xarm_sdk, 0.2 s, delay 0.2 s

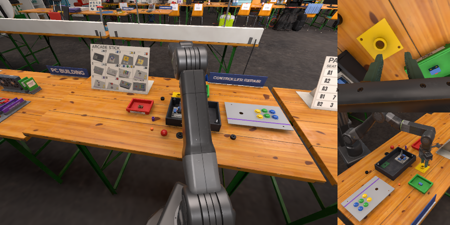R 678 317 81, -1 0 -100, 98 -20 -1, 40. Base. Camera -93 39 569, 67 33 -67, 45 -90 0
arm.set_servo_cartesian([677.9, 317.0, 81.2, -179.6, 0.0, 78.4])
arm.set_gripper_position(307)
base.move(0.0, 0.0, 0.0)

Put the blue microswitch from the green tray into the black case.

arm.set_servo_cartesian([743.1, 246.1, 84.3, -179.8, -0.2, 98.2])
